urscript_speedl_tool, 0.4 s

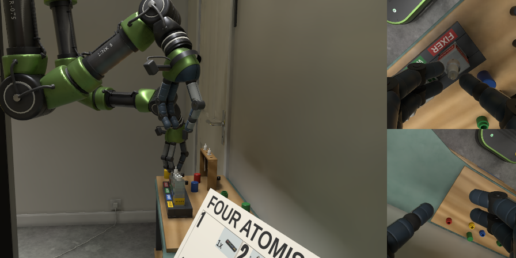R -25 113 753, 0 100 0, -69 0 72, 38, tips 0 -28 145, 12 27 147, -12 27 147. L -51 326 1168, -2 100 -1, 60 2 80, 16, tips 0 17 145, 12 -16 147, -12 -16 146. Base. Camera 1251, 0 16 99, 100 -3 0

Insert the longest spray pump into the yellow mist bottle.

speedl(in_tool([0.000, 0.000, 0.000, 0.00, 0.00, 0.00]), a=5) # right
rq_move(177) # right
set_thumb([0.000, 0.000, 0.000]) # right
set_index([0.000, 0.000, 0.000]) # right
set_middle([0.000, 0.000, 0.000]) # right
speedl(in_tool([-0.006, 0.022, -0.088, 0.00, 0.00, 0.05]), a=5) # left
rq_move(220) # left
set_thumb([0.000, 0.000, 0.000]) # left
set_index([0.000, 0.000, 0.000]) # left
set_middle([0.000, 0.000, 0.000]) # left
set_base([0.000, 0.000, 0.000])
